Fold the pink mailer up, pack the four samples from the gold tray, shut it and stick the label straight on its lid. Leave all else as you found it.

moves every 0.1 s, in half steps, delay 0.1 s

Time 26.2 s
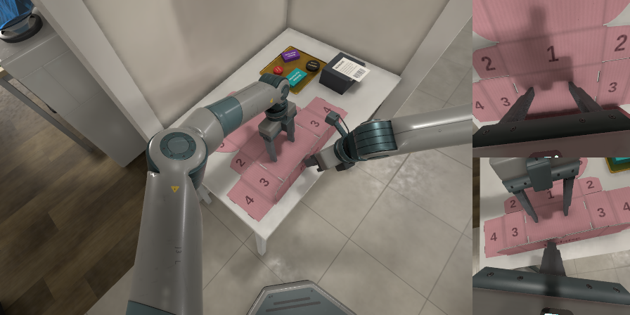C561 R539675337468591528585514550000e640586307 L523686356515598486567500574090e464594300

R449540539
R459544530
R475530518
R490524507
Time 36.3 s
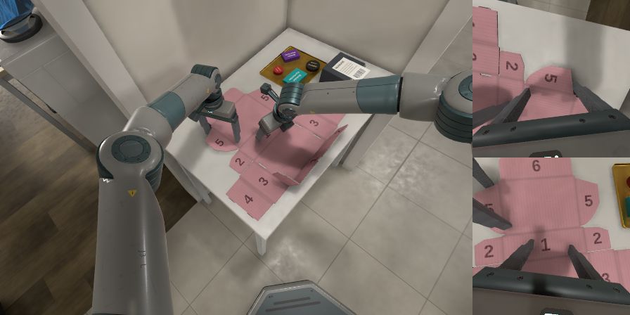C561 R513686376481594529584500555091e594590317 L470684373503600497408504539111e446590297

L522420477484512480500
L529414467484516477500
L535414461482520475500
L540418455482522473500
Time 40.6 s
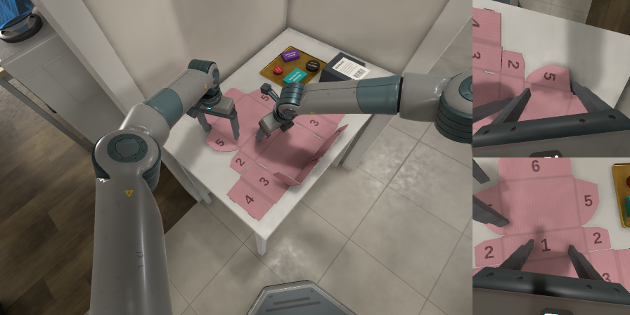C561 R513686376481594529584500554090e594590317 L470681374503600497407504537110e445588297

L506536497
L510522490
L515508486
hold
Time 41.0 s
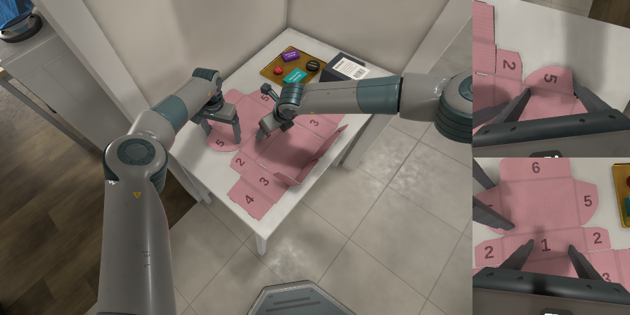C561 R513686376481594529584500554090e594590317 L470687373503600497407504537110e446593297

L513502488
L510494490
L510480490
L512460492496502496500
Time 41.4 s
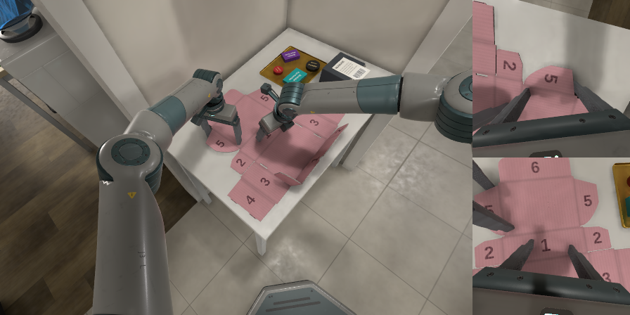C561 R513686376481594528584500555091e594590317 L471686372503600498407503537112e445592297

L513442488492504491500
L517430484488508484500
L522420477484512480500
L526414470482516475500
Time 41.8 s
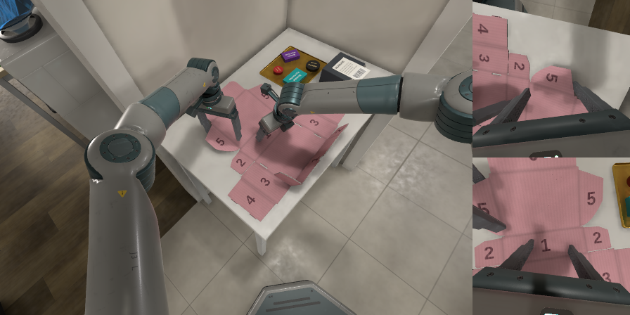C561 R513686376482594528584500555091e594590317 L472676371508599493409510539111e443587296

L532414464482520475500
L537416457484522474500e499474499
L541420453485524473500
L544430450488522473500
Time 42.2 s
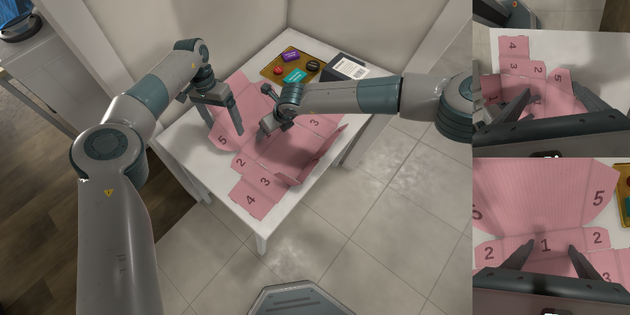C561 R513686376482594529584500554091e594590317 L477661365520596482416527548111e442583296

L544444450489522474500
L542462452493518481500
L538482456498514489490
L532514464504510502500
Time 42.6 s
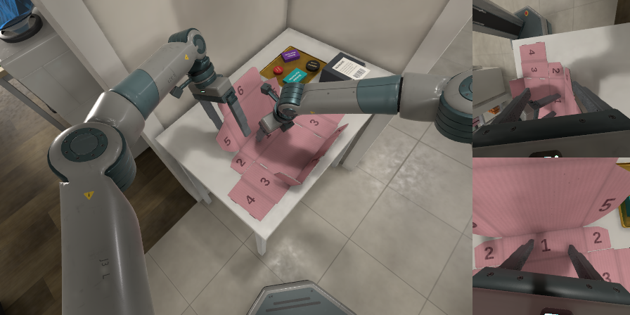C561 R513686376481594529584500554091e594590317 L484652356530592474427540556110e437579294

L519542477512506510469
L481568509523506525500
L448576538530508532460
L449556539525506526460
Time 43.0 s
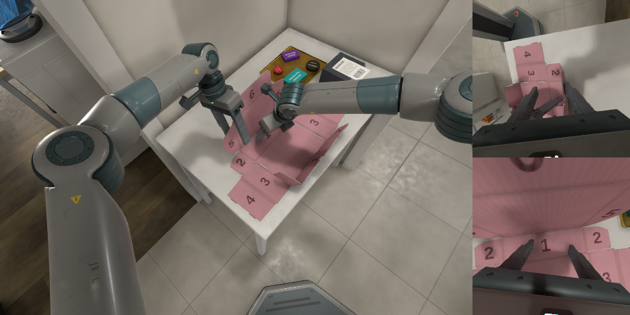C561 R513686376481594529584500554091e593590317 L485660355520596482427527562057e433578292

L472528523
hold
L499500501501500501469
hold
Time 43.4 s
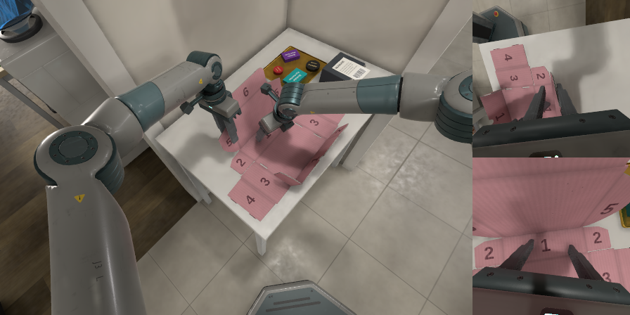C561 R513686376482594529584500554091e593590317 L480666359512599489426516566017e433578293

hold
hold
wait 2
R501502499500498500500
R509488492500496500500
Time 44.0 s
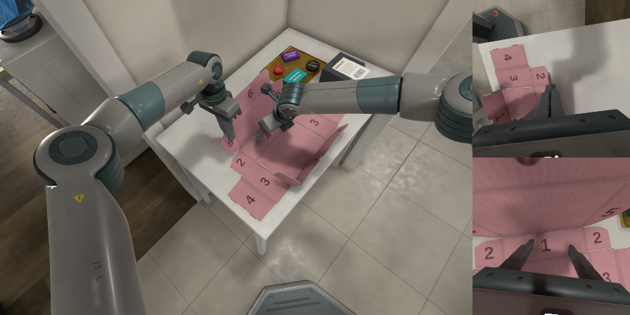C561 R513686376482594529584500554091e593590317 L480666359511599490426515566002e433578293

R545478460
R587470426e606452496
R622478396
R635496381
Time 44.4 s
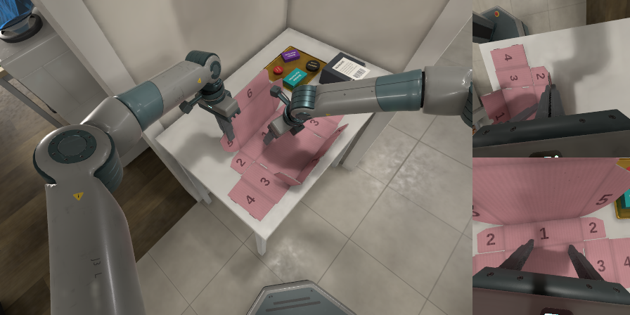C561 R522682368481594529583500556091e603585317 L479666359512599489426516565002e433578292

R608514404
R560524447
R518528481 L503484494501500501500
R502526496 L507460487504498504500
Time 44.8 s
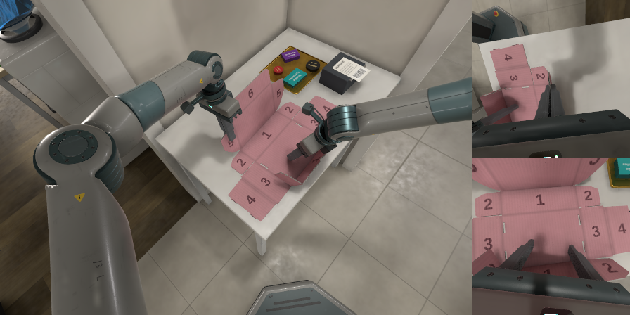C561 R539685354480594529583500556091e624582313 L480665359512599489426516565002e433578292

R500516497 L521434475507498507500e497440491
L538420464508498509500e498432489
R503516497 L554424452508500509500e505432490
L568434441507502507500
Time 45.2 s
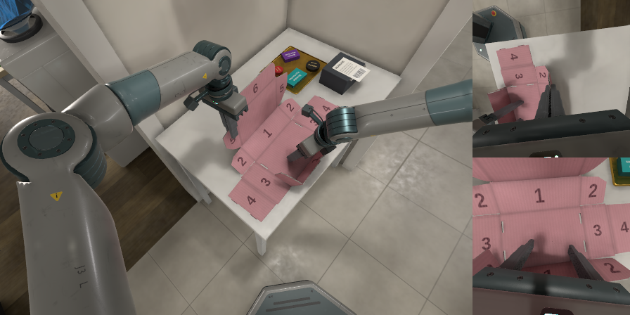C561 R538686354481594529583500556091e624583313 L483656356506600494425509565002e432569291

L578458432505502506500
L584480426504500504500
L587508423504500504500
L584536426503502503500
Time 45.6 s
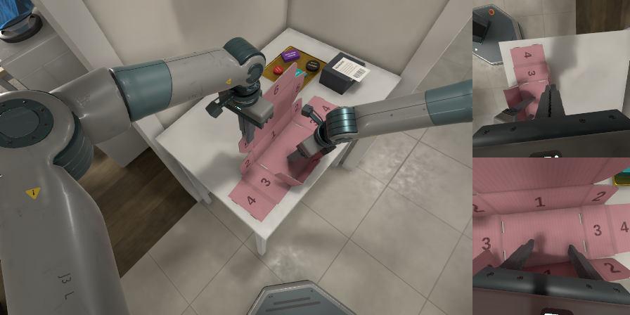C561 R538686354481594529583500556091e624583313 L497647344498600502424497565003e435557289

L573564434504502504500
L560584447503502506500
L536572466503500506500
L516546482500500503510
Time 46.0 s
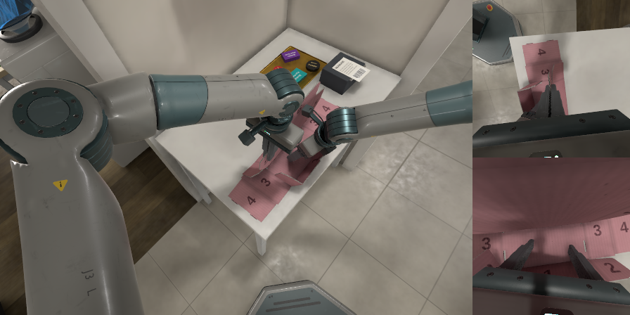C561 R538686354480594529583500556091e624583313 L509655333493600507425490565003e442556292

L487512507489500491506
L456466538481500480514
L427436563474500469500
L416444574470500462500
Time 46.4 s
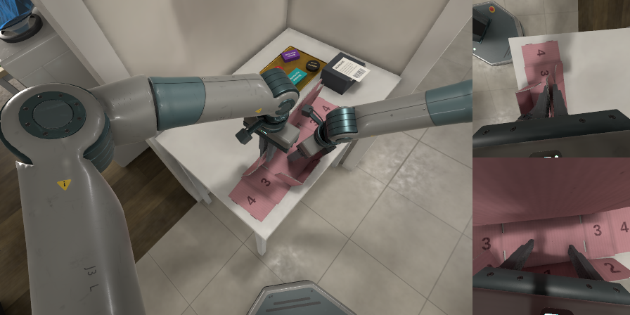C561 R538686354481594528583500556091e624583313 L505654336497600501424497565010e441558292

L407462574467502457521
L401484544472502450500
L395508502480502444500e397582457
L396534466500504445490e361576422
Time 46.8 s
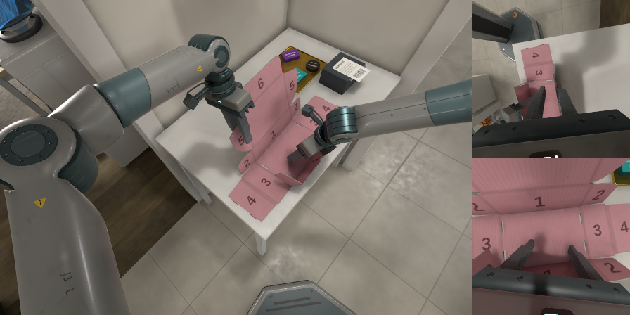C561 R538686354480594528583500556090e624583313 L489648346524596483429529564030e428568289

Re497514503 L408552452517504451479e352578401
Re491508503 L439574467527502461500e388582416
L473594495526500473491
L501606518525500480500
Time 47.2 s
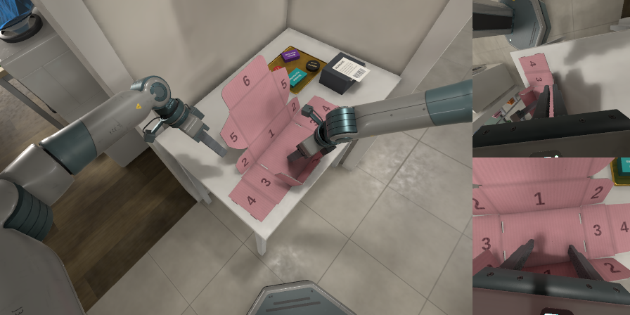C561 R538686354481594529583500556090e624583313 L474659340550586491441542569000e404582274

L522606529523498484500
L543594534522496491500
L561580533519494496500
L563548512513496499500
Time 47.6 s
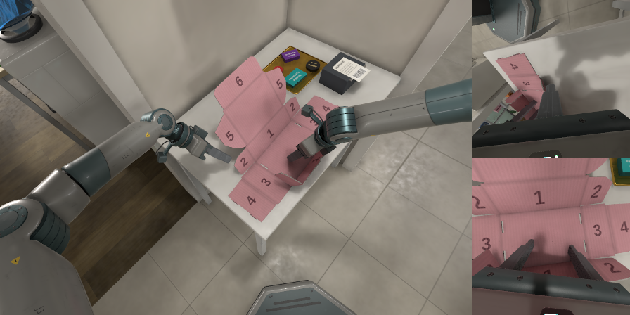C561 R538686354481594528583500556090e624583313 L478677345558582503444538574000e401596270

L553522480508496500500
L540506455513492507500
L536500442518488516500e479444489
L547492445519488518500e496436504
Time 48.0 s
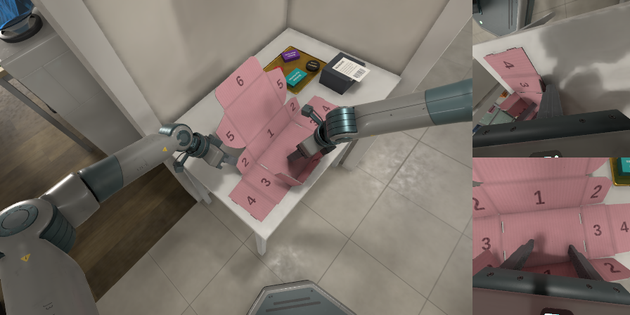C561 R538686354481594528583500556090e624583313 L487682343556582509441532574000e402599271

L558484462517488515500e514440520
L568478485515488510500
L571476508518488510500
L567478528521488511500
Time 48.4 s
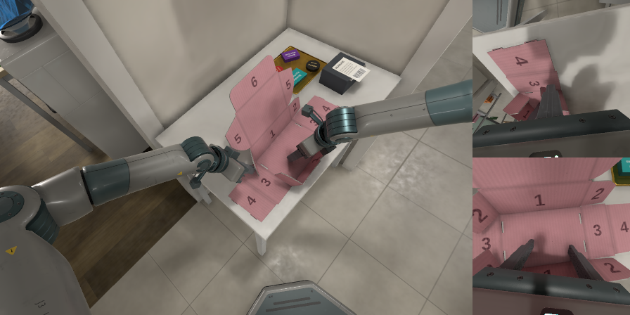C561 R538686354481594528583500556090e624583313 L497680336546585525432516571000e403588273

L558486539522486509500
L545496548522486506500
L534504553520488503500
L521510557514494500500
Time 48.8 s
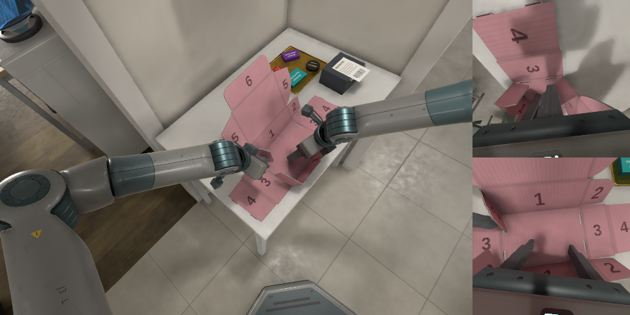C561 R538686354481594529583500556090e624583313 L507678343539583539426503567000e411588280

L508514555509498497500e526520516
L500510538e518508510
L498504513501500499500
L498494474497500503500
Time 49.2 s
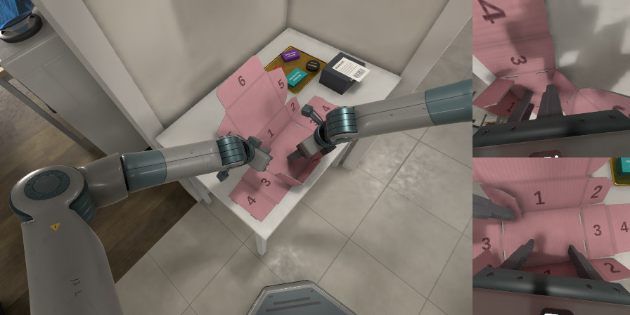C561 R538686354481594529583500556090e623583313 L509680352539581544425500566000e415591283

L492484445493500507500
L474484426493500507500e470480479
L458486424494500505540e457480469
Re497514503 L465472431484500512540e485448490
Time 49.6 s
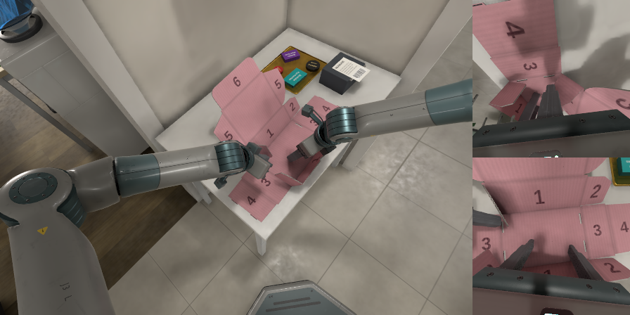C561 R538686354481594529583500556090e623582313 L506678342536584541425500566000e413589281

L488450443472500523540
L520434462467500529540
L540434479467500529540
L544444494472500523540
